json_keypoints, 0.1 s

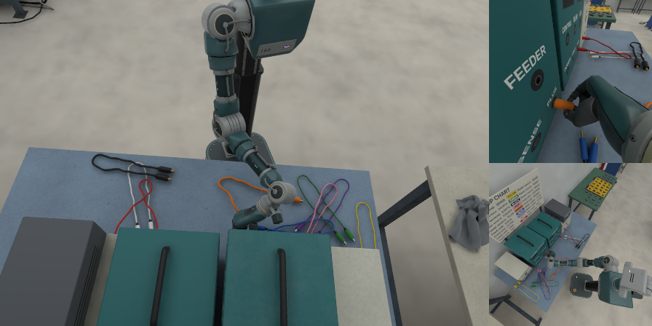R 626 -249 61, 53 -22 -82, -38 -92 0, 5, tips 13 34 124, 15 63 125, 7 45 62, -10 43 56, -22 42 51. Base. Camera 870 -408 1108, -44 22 -87, 31 95 8
{"arm": {"points": [562.4, -223.1, 160.0, 630.4, -237.3, 61.4, 620.8, -260.6, 61.4], "thumb": [13.3, 33.7, 123.6], "index": [15.4, 62.9, 124.8], "middle": [6.8, 44.8, 62.4], "ring": [-10.0, 43.0, 55.8], "little": [-21.9, 41.8, 51.1]}, "base": [0.0, 0.0, 0.000]}

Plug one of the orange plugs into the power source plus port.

{"arm": {"points": [569.4, -223.8, 160.4, 637.3, -240.0, 62.3, 629.8, -258.5, 62.2], "thumb": [22.9, 64.6, 109.7], "index": [21.3, 30.7, 108.9], "middle": [6.8, 44.3, 62.8], "ring": [-10.2, 43.3, 55.6], "little": [-21.3, 40.9, 51.7]}, "base": [0.2, 0.0, 0.000]}
